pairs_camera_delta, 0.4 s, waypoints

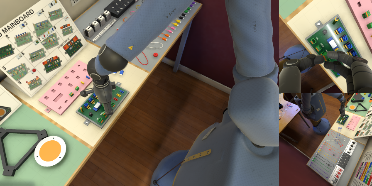R -147 50 921, -4 50 87, -33 -82 46, 1, tips 0 -14 159, 15 13 161, -15 6 158. Base. Camera 1618, 3 -52 -85

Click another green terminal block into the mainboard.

position x=+13 y=+14 z=+18 rotation rx=-0.1 ry=-6.3 rz=-11.0 grip=-1 thumb thumb_x=+0 thumb_y=+6 thumb_z=-3 index index_x=+0 index_y=-9 index_z=-4 middle middle_x=+0 middle_y=+0 middle_z=+0 | base forward=+0 left=+0 turn_left=+0.0
